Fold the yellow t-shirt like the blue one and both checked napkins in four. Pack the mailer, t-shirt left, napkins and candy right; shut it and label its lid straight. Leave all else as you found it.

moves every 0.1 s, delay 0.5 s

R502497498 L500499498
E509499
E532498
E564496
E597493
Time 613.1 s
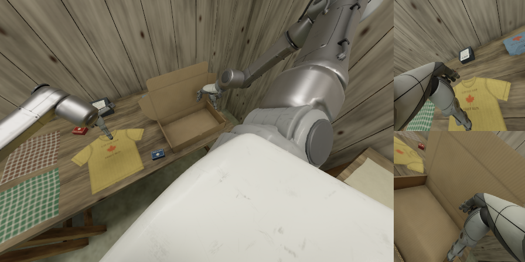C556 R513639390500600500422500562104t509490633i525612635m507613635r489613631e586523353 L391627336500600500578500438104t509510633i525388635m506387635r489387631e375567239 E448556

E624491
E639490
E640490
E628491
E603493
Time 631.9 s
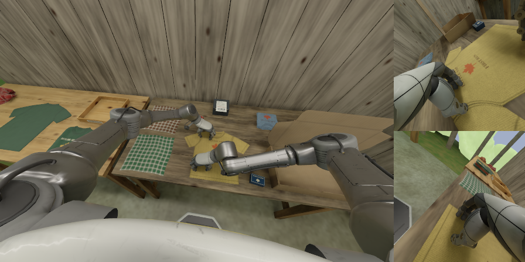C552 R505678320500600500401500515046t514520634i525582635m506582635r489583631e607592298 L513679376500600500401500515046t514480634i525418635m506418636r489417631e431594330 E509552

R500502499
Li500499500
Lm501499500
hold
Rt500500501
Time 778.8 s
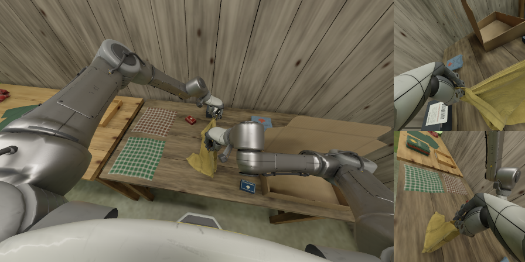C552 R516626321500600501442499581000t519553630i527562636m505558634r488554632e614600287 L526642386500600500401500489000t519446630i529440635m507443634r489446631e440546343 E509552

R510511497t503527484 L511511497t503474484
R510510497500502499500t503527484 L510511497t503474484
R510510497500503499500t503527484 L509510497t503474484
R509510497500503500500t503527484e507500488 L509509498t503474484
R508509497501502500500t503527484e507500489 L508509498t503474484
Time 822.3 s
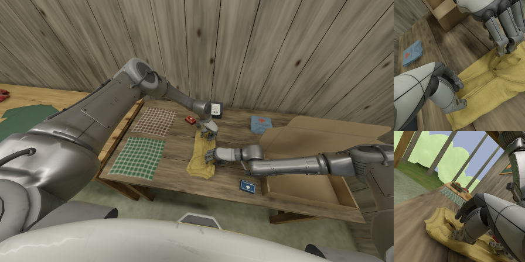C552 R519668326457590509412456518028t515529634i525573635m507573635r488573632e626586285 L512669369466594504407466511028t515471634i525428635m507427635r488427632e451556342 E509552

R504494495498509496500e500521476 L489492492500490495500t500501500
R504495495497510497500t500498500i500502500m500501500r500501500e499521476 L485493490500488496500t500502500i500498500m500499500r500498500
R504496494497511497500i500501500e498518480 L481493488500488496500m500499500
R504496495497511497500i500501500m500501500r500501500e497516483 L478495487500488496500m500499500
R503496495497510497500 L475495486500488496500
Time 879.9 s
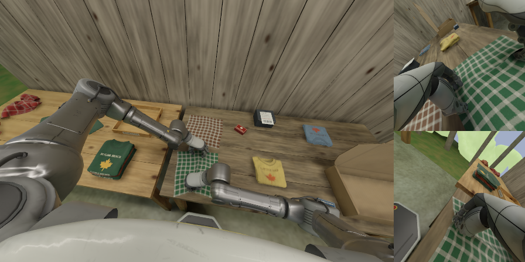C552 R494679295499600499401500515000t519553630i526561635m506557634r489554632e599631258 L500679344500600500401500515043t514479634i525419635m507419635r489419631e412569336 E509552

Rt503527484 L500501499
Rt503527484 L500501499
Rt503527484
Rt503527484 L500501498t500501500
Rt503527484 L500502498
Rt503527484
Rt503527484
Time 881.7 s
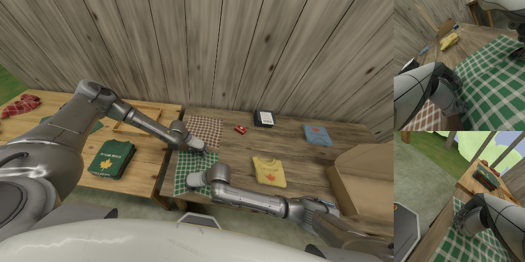C552 R494679295499600499401499515000t519553630i526561635m506557634r489554632e599631258 L500680344501600500401501515037t515474633i525421635m507421635r489422631e412570336 E509552

Rt503527484 L500503498t499507501i501491501
Rt503527484 Li501493501m500499501r500501500
Rt503527484 Lm500500501
Rt503527484 L500502498t500501501i501498501
Rt503527484 Li500499500r500503500
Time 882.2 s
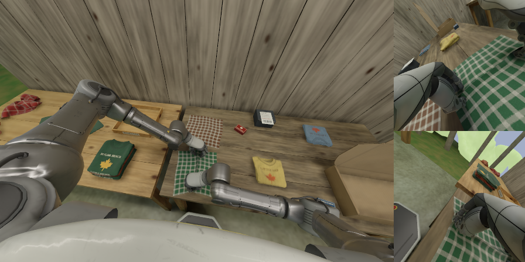C552 R494679295499600500401500515000t519553630i526561635m506557634r489554632e599632258 L500680344501600500401501515026t515469633i524428635m507425635r489424631e413570336 E509552

Rt503527484 Lt501488498i499507499m500504499r500505500
Rt503527484 Lt502476493i499514496m500508497r500505500
Rt503527484 Lt503467487i498519494m500511496r500504500
Rt503527484 L499501499t502479492i499513496r500503500
Rt503527484 L500500499t499494499i500505500m500504500r500504500
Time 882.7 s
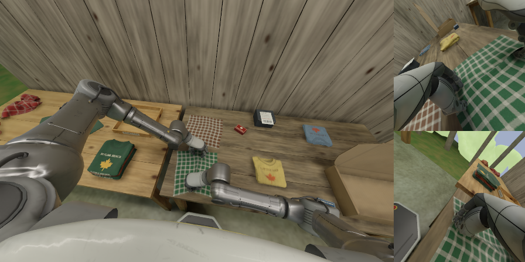C552 R494679295499600500401499515000t519553630i526561635m506557634r489554632e599631259 L500680344501600500401501515033t515474634i525424636m507425636r489425631e413570336 E509552

Rt503527484 L500501498t498501501i500502500m500500501
Rt503527484 Lt498504503i500501501m500500502r500504500
Rt503527484 Lt498506503i500500501r500504500
Rt503527484 L500502499t498506502i500498501
Rt503527484 Lt498506501i501497501m500498501r500499500
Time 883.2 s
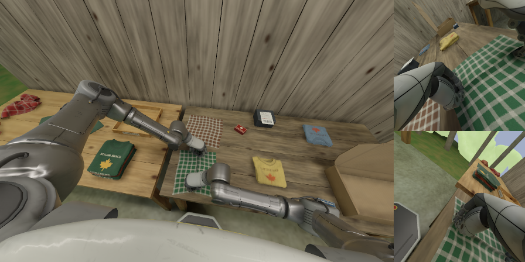C552 R494679295499600499401499515000t519553630i526561635m506557634r489554632e599631258 L500680344500600500401500515000t519451628i524437632m507435632r489431631e413570336 E509552

Rt503527484 L499503499t498508502i501494502m500495502r500495500
Rt503527484 Lt498510503i501492503m500494502r500493500
Rt503527484 Lt498510503m500494502
Rt503527484 L500503498t498510502i501492502m500494501
Rt503527484 L499503498t498510502i501491502m500495501
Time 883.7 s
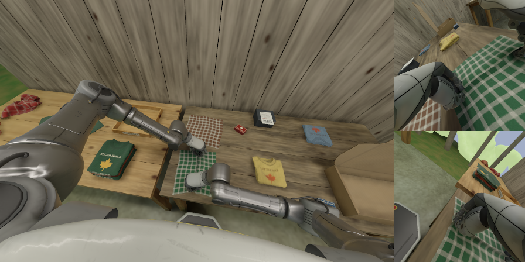C552 R494679295499600499401499515000t519553630i526561635m506557634r489554632e599632258 L500680344501600500401501515003t518457632i524438633m507437634r489437631e413570336 E509552

Rt503527484 L499503498t498510501
Rt503527484 Lt499505501i500496501m500499501r500501500
Rt503527484 L499502498t500499500i500499500r500503500
Rt503527484 Lt501489498i499504499m500502499r500505500
Rt503527484 Lt502481494i499509497m500505498
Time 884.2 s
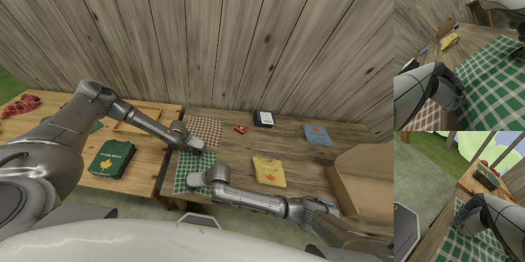C552 R494680295499600500401499515000t519553630i526561635m506557634r489554632e599632259 L500680345501600500401501515015t516464633i525434635m507431635r489430631e413570336 E509552

Rt503527484 Lt502475491i499513496m500507498
Rt503527484 Lt502478490i499513495m500507497
Rt503527484 L500501499t501485494i499510497m500504499r500501500
Rt503527484 Lt500488495i499509497r500502500
Rt503527484 L500502498t500491497i499507498m500501500
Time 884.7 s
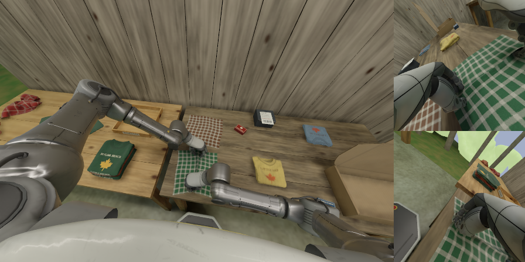C552 R494679295499600499401499515000t519553630i526561635m506557634r489554632e599631258 L500680344500600500401500515019t516466634i525432635m507429635r489433631e412570336 E509552

Rt503527484 Lt499496499i499506499m500501501r500502500
Rt503527484 Lt499498500i499504500m500500501
Rt503527484 Lt499498500m500501500r500502500
Rt503527484 Lt499497499i500504499r500502500
Rt503527484 L499502499t500495499i500504499m500502500
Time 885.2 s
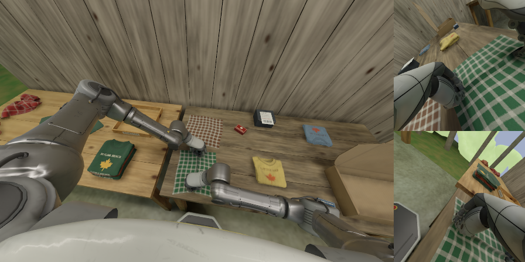C552 R494679295499600499401500515000t519553630i526561635m506557634r489554632e599632258 L500680344500600500401500515000t519452630i525438633m507436633r489436631e413570336 E509552

Rt503527484 Lt500493498i499505499
Rt503527484 Lt501484493i498510496m500505498r500501500
Rt503527485 Lt502479490i498514494m499507497
Rt503527484 Lt503475487i498517493m499508497r500501500
Rt503526484 Lt503472485i497519492m500507497r500501500
Rt503526484 Lt503471484i497520491m500506497r500501500
Rt503527484 Lt503470483i497521491m500506497r500502500
Rt503527484 Lt503471484m500507497
Rt503526484 L500502498t503472484i492518492
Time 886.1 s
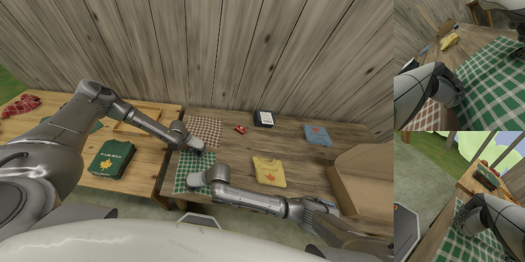C552 R494679295499600500401499515000t519553630i526561635m506557634r489554632e599632259 L500680344501600500401501515000t518453632i524439634m506438634r489440631e413570336 E509552

Rt503526484 Lt503472484m499508497r500501500
Rt503526484 Lt503472484m499509496r500502500
Rt503527484 Lt503472484
Rt503526484 Lt503471484
Rt503526484 L499503498t503471483
